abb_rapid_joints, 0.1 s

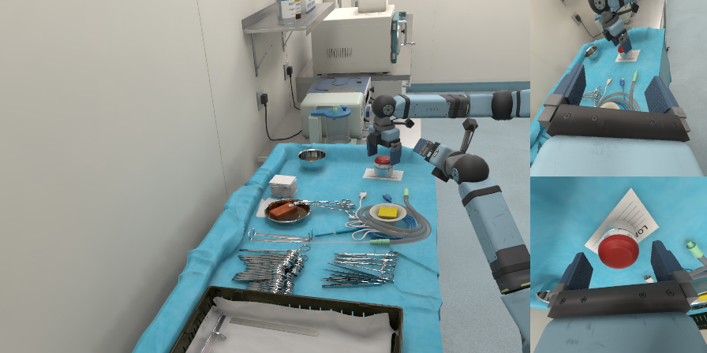R joints 61 49 -56 79 -110 98 155, 682 -447 71, 0 0 -100, -75 66 0, 93. L joints 37 1 -46 109 -140 50 -41, 534 -153 209, 39 -90 -18, -78 -22 -59, 94. Torso joints 261. Camera 602 1042 742, 29 -85 -44, -96 -27 -10
T_ROB_R: MoveAbsJ [61.3,48.7,-55.7,79.3,-110.5,97.6,155.0], vmax, fine, tool0;
T_ROB_R: g_MoveTo 92.5;
T_ROB_L: MoveAbsJ [36.6,1.5,-45.7,108.8,-140.0,50.1,-40.6], vmax, fine, tool0;
T_ROB_L: g_MoveTo 93.9;
Set_torso [261.0];

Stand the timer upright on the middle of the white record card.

T_ROB_R: MoveAbsJ [63.0,50.3,-54.9,83.3,-110.2,99.6,155.5], vmax, fine, tool0;
